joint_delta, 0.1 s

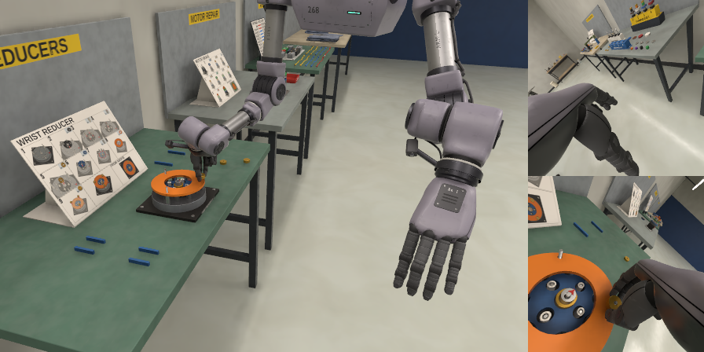R joints 1 -2 78 -21 -111 149, 294 -332 94, 0 0 -100, -87 -50 0, 21, tips 15 29 124, 22 64 125, 5 65 126, -12 42 56, -28 40 51. L joints 22 23 86 23 -72 -2, 593 425 300, 0 0 -100, -100 0 0, 96, tips 15 12 123, 26 -105 124, 5 -106 125, -16 -106 122, -40 -102 103. Torso joints 732. Base. Camera 1125 490 692, -73 -50 -46, -57 82 3

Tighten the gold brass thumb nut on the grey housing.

R494493505476512469486t500500500i500500500m500500500r500500500l500500500 B500500500
